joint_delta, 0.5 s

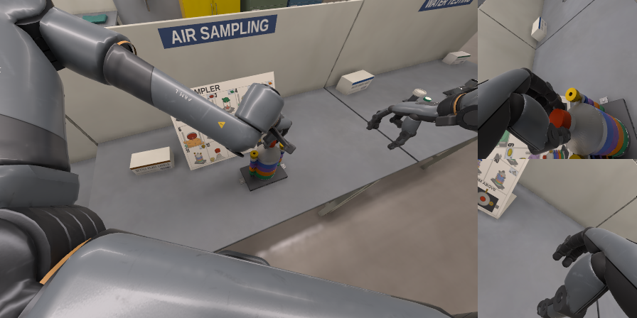R joints 82 109 -85 124 94 -41 14, 540 -344 237, 1 0 -100, 93 37 1, 65, tips 17 6 123, 27 88 125, 6 88 125, -13 41 67. L joints 108 57 -105 135 51 -57 81, 475 -19 206, 11 13 -99, -84 54 -2, 23, tips 16 -25 123, 25 -65 124, 6 -64 124, -14 -43 56. Torso joints 721. Base. Camera 120 15 585, 57 12 -81, 20 -98 0

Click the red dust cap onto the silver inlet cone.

R500501500501499501501501t500500500i500500500m500500500r500500499 L506501504502512495494487t500499500i500501500m500501500r500500500 B500500500
